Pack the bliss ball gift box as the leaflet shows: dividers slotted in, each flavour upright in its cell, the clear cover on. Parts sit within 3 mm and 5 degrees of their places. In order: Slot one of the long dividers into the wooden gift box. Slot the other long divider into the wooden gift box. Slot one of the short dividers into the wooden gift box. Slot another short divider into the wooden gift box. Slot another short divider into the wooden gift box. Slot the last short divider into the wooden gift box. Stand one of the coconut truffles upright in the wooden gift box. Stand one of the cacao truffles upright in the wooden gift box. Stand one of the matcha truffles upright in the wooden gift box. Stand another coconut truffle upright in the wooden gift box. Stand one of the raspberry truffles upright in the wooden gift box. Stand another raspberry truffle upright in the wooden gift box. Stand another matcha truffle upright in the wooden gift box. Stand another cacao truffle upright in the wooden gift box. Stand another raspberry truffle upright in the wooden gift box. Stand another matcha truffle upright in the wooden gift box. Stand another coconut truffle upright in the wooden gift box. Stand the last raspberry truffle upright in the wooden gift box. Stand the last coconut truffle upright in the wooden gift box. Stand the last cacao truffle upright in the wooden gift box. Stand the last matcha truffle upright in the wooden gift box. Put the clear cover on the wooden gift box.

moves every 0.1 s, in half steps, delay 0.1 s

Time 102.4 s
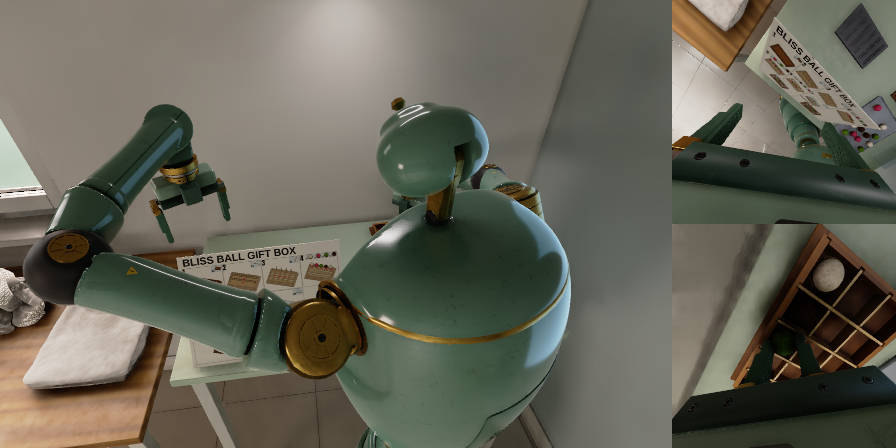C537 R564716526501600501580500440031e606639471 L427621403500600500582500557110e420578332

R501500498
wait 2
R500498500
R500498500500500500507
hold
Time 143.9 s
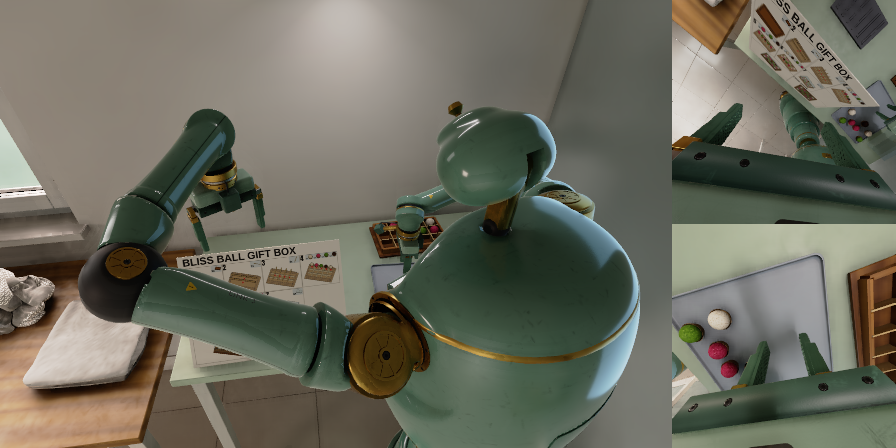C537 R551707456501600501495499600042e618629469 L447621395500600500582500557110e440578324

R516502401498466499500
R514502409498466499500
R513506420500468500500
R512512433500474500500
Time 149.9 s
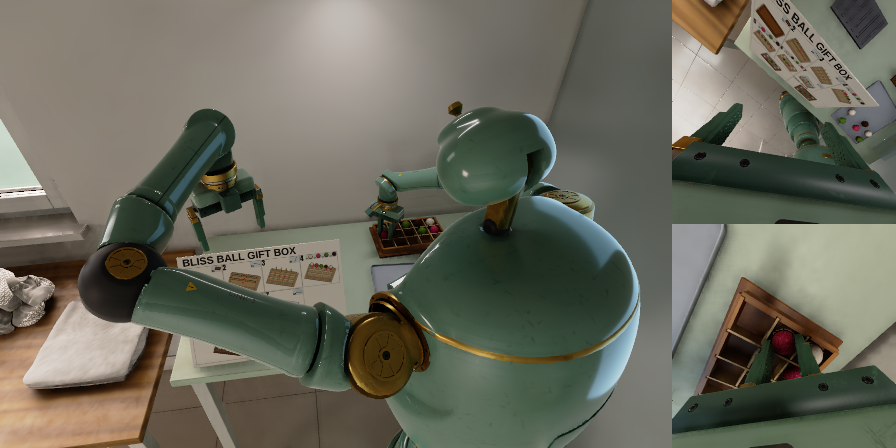C537 R542717511500600500420500560030e591633466 L447621395500600500582500557110e440578324

hold
hold
hold
R500496500500500500504
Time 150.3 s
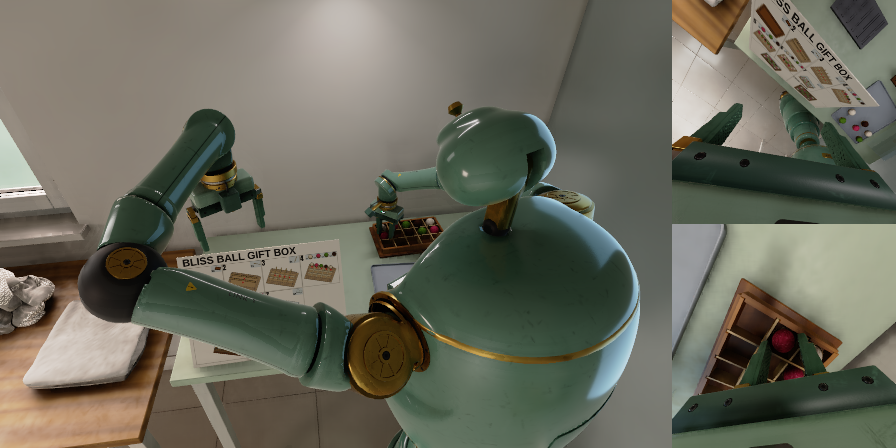C537 R542717511500600500420500560038e591633466 L447621395500600500582500557110e440578324

R500482500
R500466496
R502458476
R503460449
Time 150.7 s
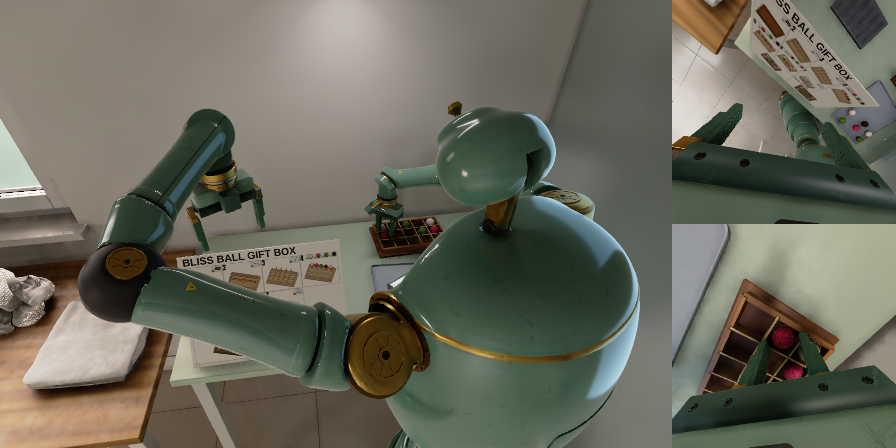C537 R542714511500600501420500560042e593630467 L447621395500600500582500557110e440578324

R504472420498500499500
R504486399
R504496392
R503500389
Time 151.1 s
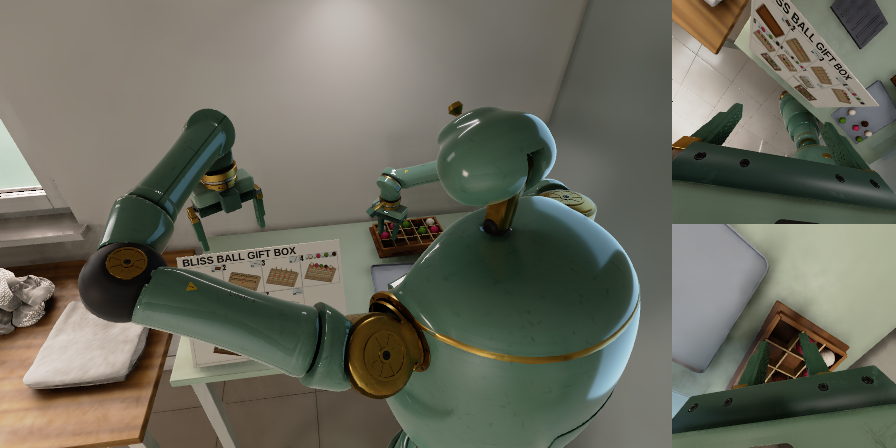C537 R543707495501600501420500560042e604624470 L447621395500600500582500557110e440578324

R503500389
R503500389
R504500387
R504502387
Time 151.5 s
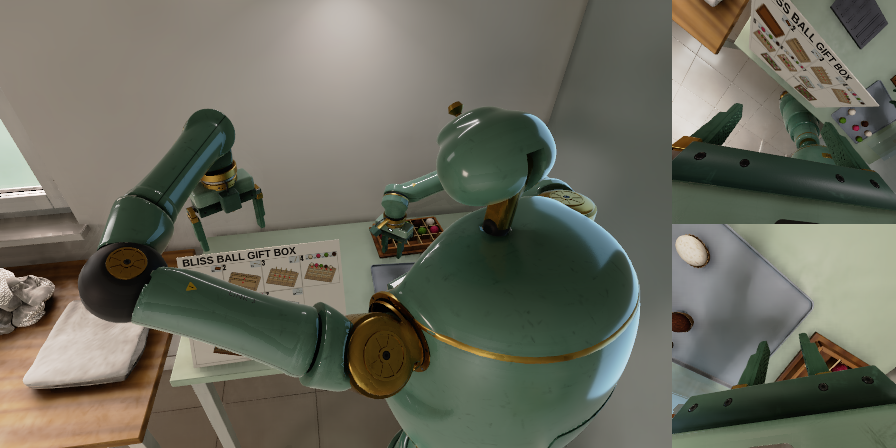C537 R543707471500600501420500560042e609623470 L447621395500600500582500557110e440578324

R503502389498500499500
R503500389
R504500390
R504502390
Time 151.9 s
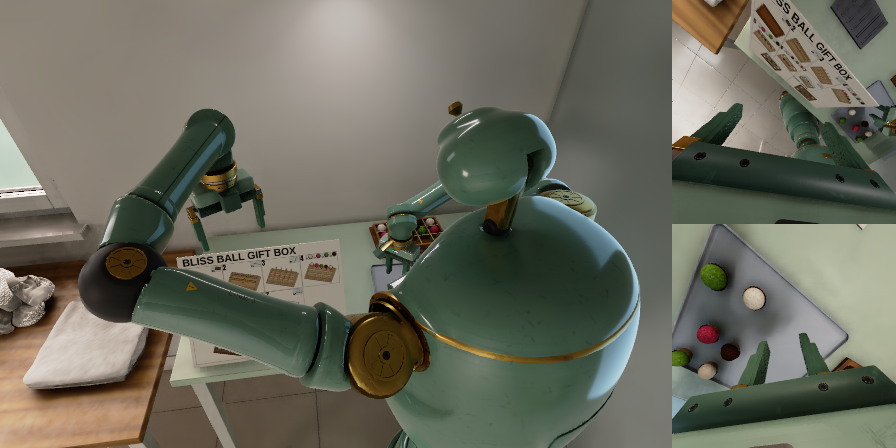C537 R544707447500600501420500560042e606624470 L447621395500600500582500557110e440578324

R504506392
R502512398
R504522424
R503528454
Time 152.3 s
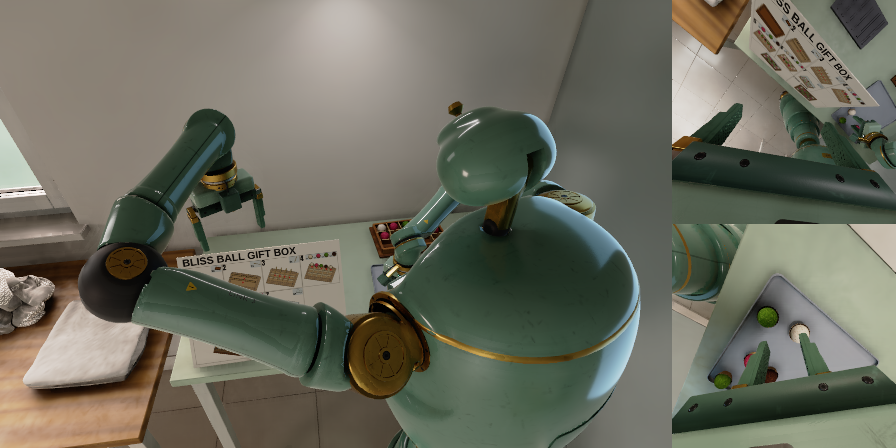C537 R544709423500600500420500560042e596630468 L447621395500600500582500557110e440578324

R500520479
hold
R500500500500500500500
hold
